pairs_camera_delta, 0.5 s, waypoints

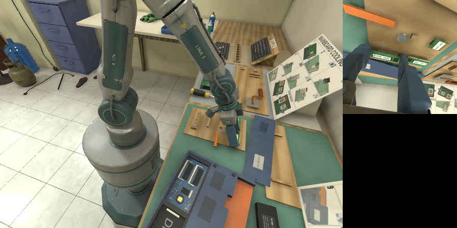R 264 64 657, 43 66 62, 29 -75 60, 66. Base. Camera 1360, 2 -70 -72

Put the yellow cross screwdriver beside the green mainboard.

position x=+0 y=+3 z=+2 rotation rx=+1.0 ry=-2.2 rz=+2.3 grip=-6
